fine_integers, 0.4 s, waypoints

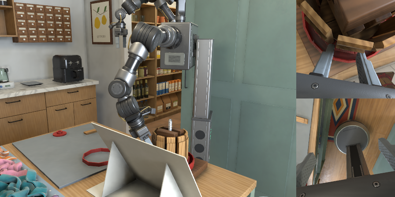R 447 -8 522, 0 0 -100, 0 -100 0, 110. L 28 680 119, -38 -26 -89, -56 83 0, 39. Base. Camera -261 1642 563, 29 -93 -22, -95 -30 0
44672,-755,52225,-31414,-17,-55,11000,2842,67981,11897,7796,-25620,1947,3890,0,0,0

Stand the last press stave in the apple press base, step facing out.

44657,-727,52173,-31414,-15,-33,11000,5378,68246,13897,7738,-25592,2013,3890,-33,2,3
